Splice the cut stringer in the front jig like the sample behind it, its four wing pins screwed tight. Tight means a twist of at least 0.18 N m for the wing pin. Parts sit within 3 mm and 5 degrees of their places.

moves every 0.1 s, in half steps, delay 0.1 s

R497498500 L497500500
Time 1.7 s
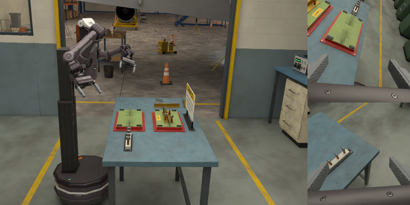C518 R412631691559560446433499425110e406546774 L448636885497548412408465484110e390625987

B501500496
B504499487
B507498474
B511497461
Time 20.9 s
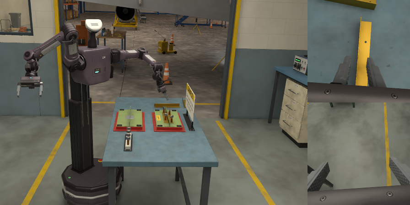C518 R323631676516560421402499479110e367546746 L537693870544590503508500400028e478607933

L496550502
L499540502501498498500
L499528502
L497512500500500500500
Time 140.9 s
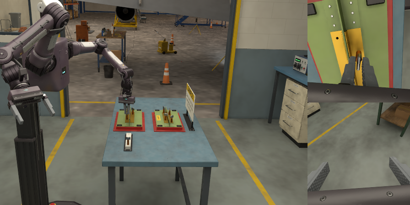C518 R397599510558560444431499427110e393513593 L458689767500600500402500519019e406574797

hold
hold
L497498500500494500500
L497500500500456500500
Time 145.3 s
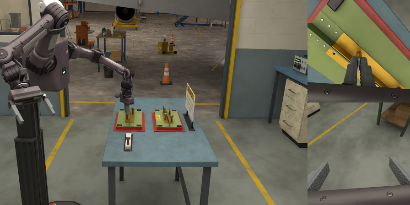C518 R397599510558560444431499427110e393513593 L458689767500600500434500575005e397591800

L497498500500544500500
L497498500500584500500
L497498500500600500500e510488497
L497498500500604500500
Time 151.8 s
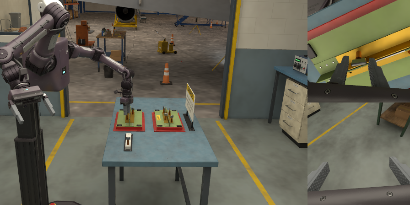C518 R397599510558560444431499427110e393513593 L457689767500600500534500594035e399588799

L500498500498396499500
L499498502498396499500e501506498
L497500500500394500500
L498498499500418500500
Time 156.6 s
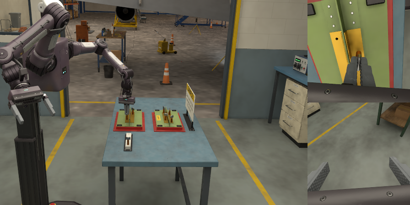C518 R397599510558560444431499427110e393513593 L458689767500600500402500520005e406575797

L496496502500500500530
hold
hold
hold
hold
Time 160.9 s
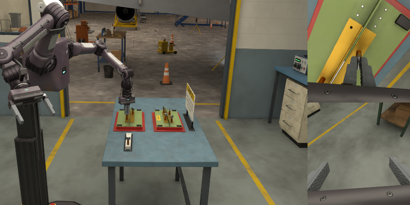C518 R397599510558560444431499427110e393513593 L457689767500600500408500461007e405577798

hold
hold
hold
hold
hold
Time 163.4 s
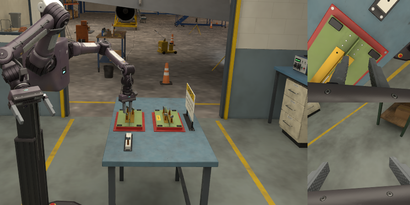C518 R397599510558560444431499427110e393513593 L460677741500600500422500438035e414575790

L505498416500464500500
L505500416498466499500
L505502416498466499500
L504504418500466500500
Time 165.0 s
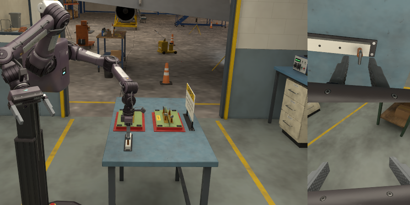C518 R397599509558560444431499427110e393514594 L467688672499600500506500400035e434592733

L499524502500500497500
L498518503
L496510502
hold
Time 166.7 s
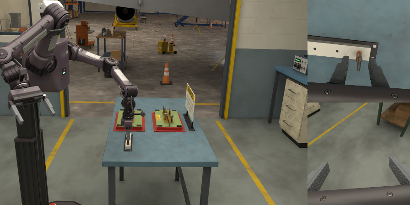C518 R397599510558560444431499427110e393514594 L467693672500600500506500400035e433595731

hold
hold
hold
hold
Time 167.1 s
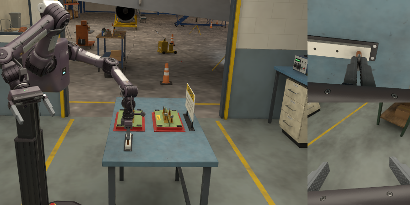C518 R397599510558560444431499427110e393514594 L467693672500600500506500400005e433595731

hold
L498496503
L496480505
L497460510500498500500e505474514
L499458524500486500500
L499466534500472500500
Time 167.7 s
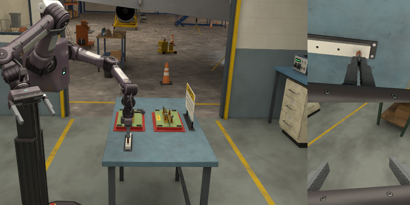C518 R397599509558560444431499427110e393513593 L467688673500600500507500400005e434592733

L498474543499464502500
L501478546500464500500e501488538
L501482546500464500500e502480534
L498482546500464500500e498484539
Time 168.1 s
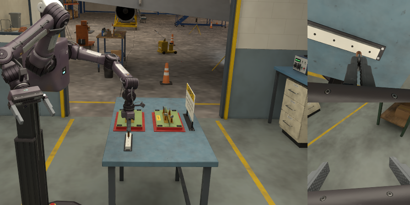C518 R397599510558560444431499427110e393513593 L467682681500600500531500405005e434589743

L498484546500464500500e498486536
L498486546500464500500e498482533
L497488548499466502500e495486536
L498488549499466502500e495486534
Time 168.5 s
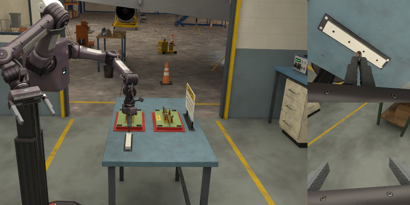C518 R397599510558560444431499427110e393513593 L467679693500600500559500419005e433585755

L500490550500464500500e496482529
L498490549500464500500e493488530
L498492549500464500500e489494534
L498492549500464500500e489502532
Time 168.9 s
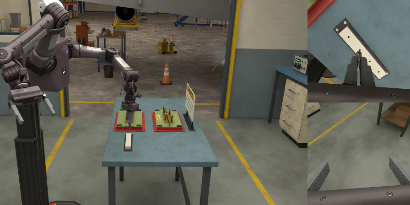C518 R397599510558560444431499427110e393513593 L467677702500600500577500436005e431582761

L498494549502466501500e486504532
L498494549500466500500e486500532
L498494549500464500500
L501494548500464500500
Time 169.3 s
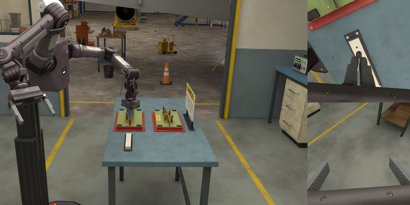C518 R397599510558560444431499427110e393513593 L468676714500600500593500463005e427582771

L498498549500464500500
L498498549500464500500
L498500549500464500500
L498500549500466500500
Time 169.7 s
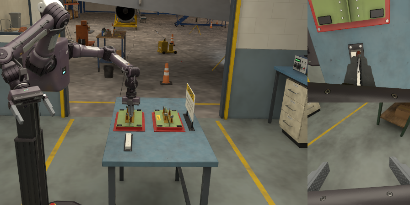C518 R397599510558560444431499427110e393513593 L468675723500600500599500487005e424582777

L498500549500466500500
L500502550500464500500
L500502550500464500500
L498504549500464500500
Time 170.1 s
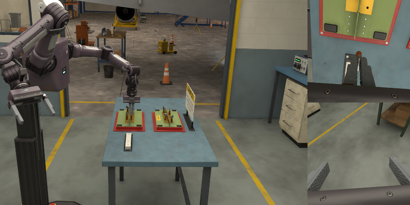C518 R397599510558560444431499427110e393513593 L468676734500600500599500514005e419583783

L498506549500464500500
L500506547500464500500
L500508547500464500500
L498512546500464500500
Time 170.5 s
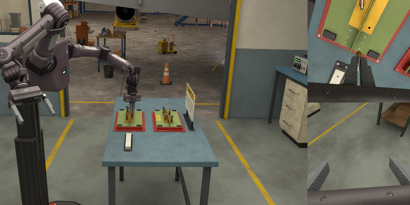C518 R397599510558560444431499427110e393513593 L468677744500600500591500541005e414584788

L498514543500466500500
L499514542500470500500
L499514534500480500500
L500514527501490498500e494498505
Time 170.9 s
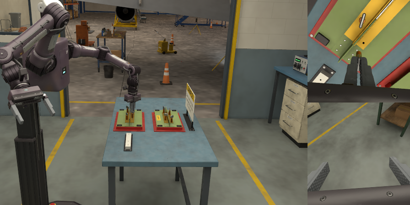C518 R397599510558560444431499427110e393513593 L468680754499600500577501564005e411585792

L500510517501494498500
L498506506
hold
hold
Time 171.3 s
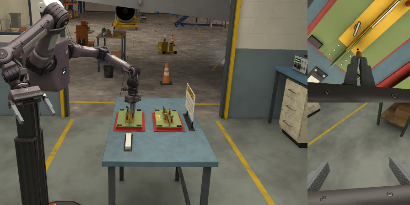C518 R397599510558560444431499427110e393513593 L468683758500600500573500568005e410585792

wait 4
L498498499
hold
hold
hold
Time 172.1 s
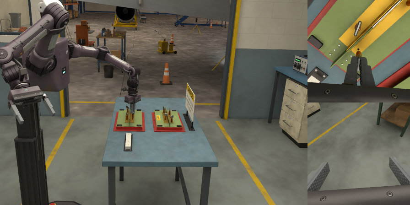C518 R397599510558560444431499427110e393513593 L468683757500600500574500568005e410585792

L497506500
L496514499
L496516499
L497516500498500499500
L497514500
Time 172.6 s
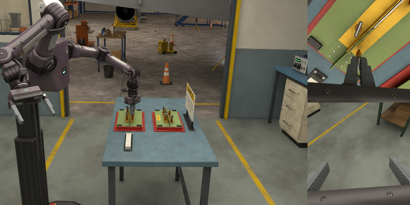C518 R397599510558560444431499427110e393513593 L468686757500600500574500568005e410587792

L497514500
L500512500
L499508502500508500500
L497506500500546500500
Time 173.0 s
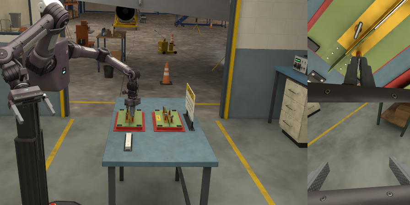C518 R397599510558560444431499427110e393513593 L468689757500600500573500568005e410588791

L497506500500586500500
L497506500500604500500e513484492
L497506500500608500500
L497506500498610499500
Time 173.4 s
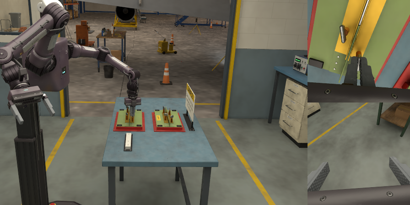C518 R396599510558560444431499427110e393513593 L468689757500600500600500510005e412584790

L497506500498610499500
L497506500500608500500
L497506500500608500500e513482490
L497506500498608499500
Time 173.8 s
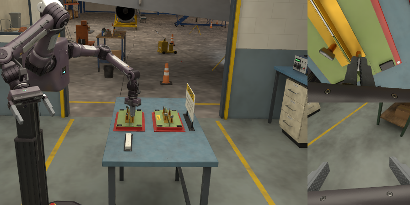C518 R396599510558560444431499427110e393513593 L469689757500600500581500442005e413582790

L496506499498608499500
L496506499500610500500
L497506500500610500500
L497506500498608499500e514482488
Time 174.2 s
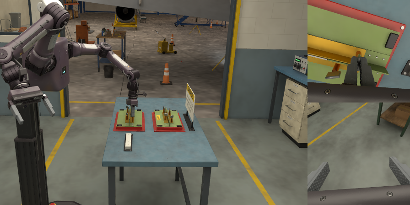C518 R396599510558560444431499427110e393513593 L469689757500600500502500400005e416577788

L496506502498608499500
L496506502498608499500e506496495
L496506502498608499500e501504498
L496504502498610499500
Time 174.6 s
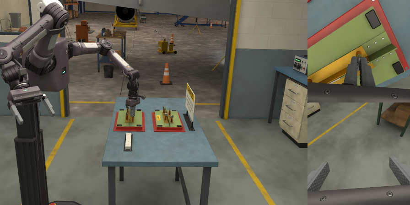C518 R396599509558560444431499427110e393513593 L469689757499600500436499423005e417575787

L496504502498610499500e501504498
L496504502498608499500
L496504502498600499500
L496504502498562499500
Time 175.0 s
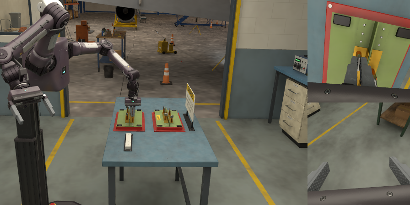C518 R396599510558560444431499427110e393513593 L469689757500600500400500495005e417574787

L498504503498522499500
hold
hold
L498504503499500502530
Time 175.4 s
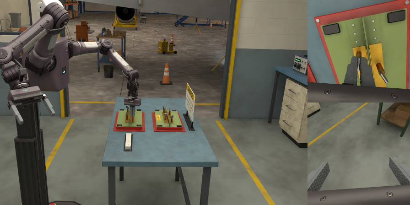C518 R396599510558560444431499427110e393513593 L468689757500600500403500523005e418573786

hold
hold
hold
L497502500
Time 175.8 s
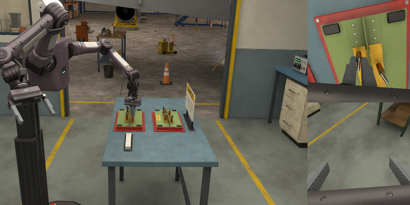C518 R396599510558560444431499427110e393513593 L468689757500600500403500523016e418573786

hold
L497498500500492500500
L497498500500456500500
L496498502500416500500
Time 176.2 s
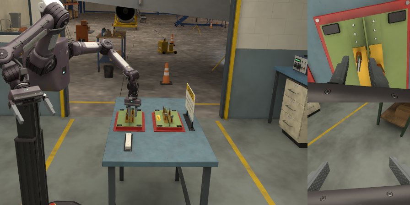C518 R397599510558560444431499427110e393513593 L469690757499600500402500521035e418573786

L498500503500398500500
L499500502500396500500
L499500502500396500500
L499498502500396500500
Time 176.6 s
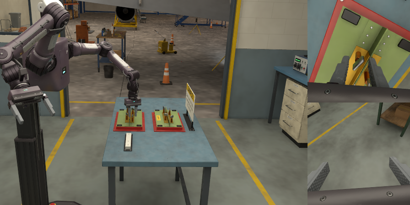C518 R397599510558560444431499427110e393513593 L468690757500600499412499452035e415577788

L497498500500396500500
L497498500500396500500
L496500502502396501500
L499500502502396501500e500512497
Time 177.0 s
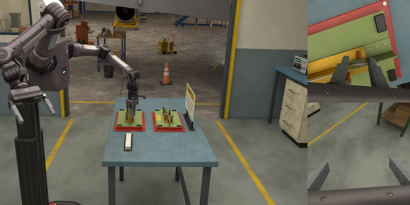C518 R397599510558560444431499427110e393513593 L468689757500600499474499403035e413582790

L500500500500396500500
L498498499500396500500
L496500502500396500500
L499498502500396500500
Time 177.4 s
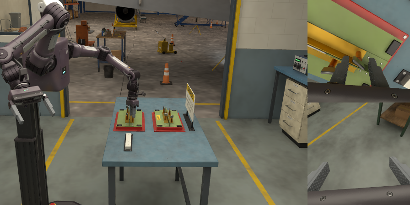C518 R397599510558560444431499427110e393513593 L468689757500600499560500420035e411586791

L497498500500396500500
L497500500500396500500e500512497
L496500502499396502500
L499498502500396500500
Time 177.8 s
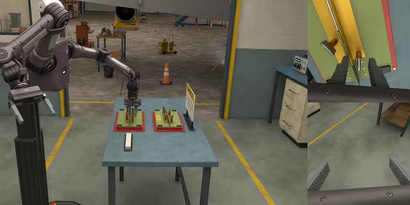C518 R397599510558560444431499427110e393513593 L468690757500600500597500478035e410589791

L499500502500394500500
L497500500499396502500
L497498500499396502500
L497498500500396500500e500510497
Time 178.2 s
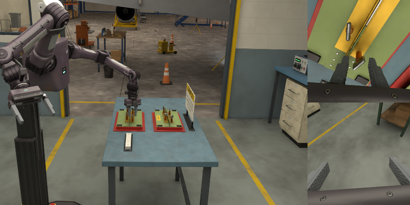C518 R397599510558560444431499427110e393513593 L468690757500600499584500555035e409592791

L499500502502396501500
L499498502502396501500
L497498500500396500500
L497500500500396500500
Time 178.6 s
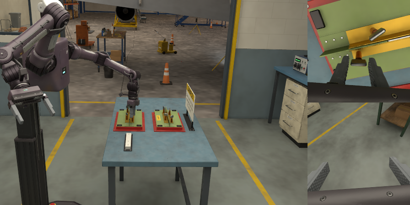C518 R397599510558560444431499427110e393513593 L468689757500600500519500598035e408595791

L497500500500396500500e501510496
L497498500500402500500
L497498500500440500500
L497500500498480499500
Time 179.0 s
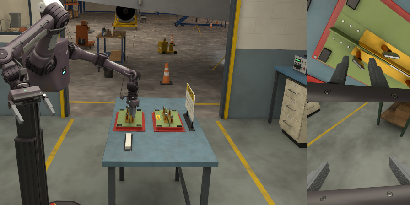C518 R397599510558560444431499427110e393513593 L468689757500600500444500583035e407598791

hold
hold
L499498502500500500471
hold
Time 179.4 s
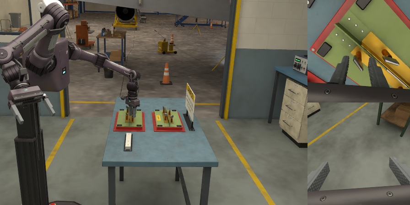C518 R397599510558560444431499427110e393513593 L468690757500600499436501577035e406598791

hold
hold
hold
hold
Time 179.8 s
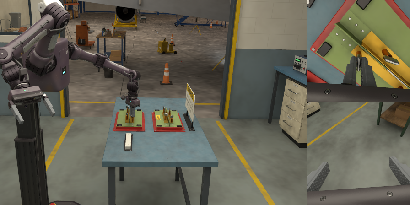C518 R397599510558560444431499427110e393513593 L468689757500600499436501577006e406598791

L497500500500508500500
L497500500500546500500
L497500500500584500500
L497498500500600500500
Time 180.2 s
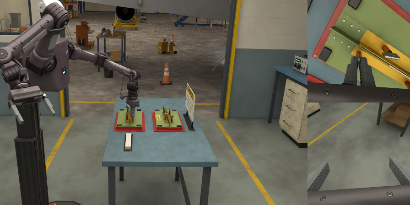C518 R396599510558560444431499427110e393513593 L468690757500600499457500590005e407598791

L497498500500604500500
L497498500500606500500e508482499
L497498500498604499500
L497498500498604499500
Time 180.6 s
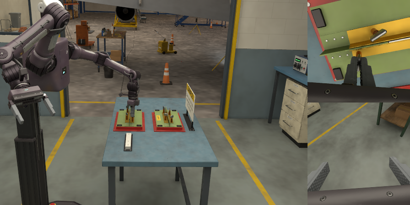C518 R397599510558560444431499427110e393513593 L468690757500600499535501594005e408595791

L497498500501604498500
L497498500501606498500
L497498500498606499500e510484497
L497498500498604499500
